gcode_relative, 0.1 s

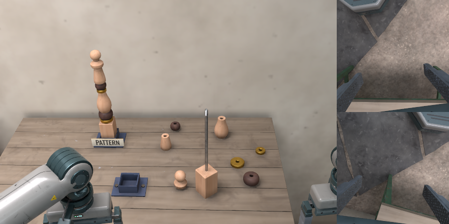R 579 -354 270, 0 0 -100, 0 100 0, 128. L 619 193 268, 0 0 -100, 0 100 0, 128. Base. Camera 14 24 1075, 81 -4 -58, -9 -99 -5

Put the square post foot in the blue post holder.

T1 G91 G1 X-0.4 Y0.0 Z0.3
T2 G91 G1 X-0.4 Y0.0 Z0.3
M100 (base) 22.7 15.5 -1.2
